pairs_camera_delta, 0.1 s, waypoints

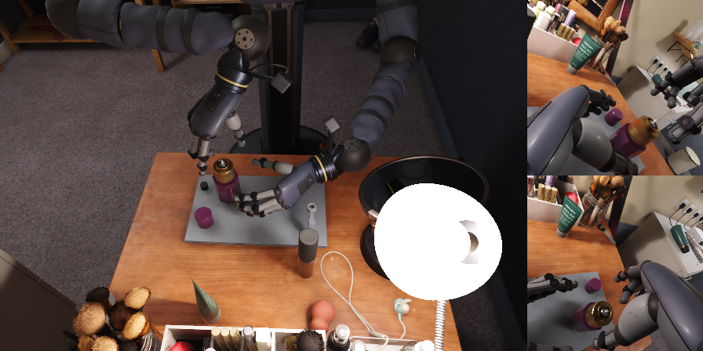R -82 -42 699, 5 63 78, -73 55 -39, 68, tips 15 -3 125, 20 99 126, 3 62 112, -10 40 66, -21 39 59. L -31 11 742, -91 -8 42, 33 -75 58, 90, tips 15 5 124, 21 -100 126, 4 -99 126, -12 -100 122, -28 -98 105. Camera 674, -5 -62 -78

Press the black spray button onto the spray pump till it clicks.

R: position x=+0 y=+0 z=+0 rotation rx=+0.1 ry=-0.3 rz=-0.3 grip=+3 thumb thumb_x=+0 thumb_y=-9 thumb_z=-2 index index_x=-5 index_y=+6 index_z=-2 middle middle_x=+3 middle_y=-18 middle_z=-33 ring ring_x=+0 ring_y=+0 ring_z=+0 little little_x=+0 little_y=+0 little_z=+0 | L: position x=+0 y=-1 z=+1 rotation rx=+0.1 ry=+0.1 rz=+0.2 grip=+1 thumb thumb_x=+0 thumb_y=+0 thumb_z=+1 index index_x=+0 index_y=+0 index_z=+0 middle middle_x=+0 middle_y=+0 middle_z=+0 ring ring_x=+0 ring_y=+0 ring_z=+0 little little_x=+0 little_y=-1 little_z=+0
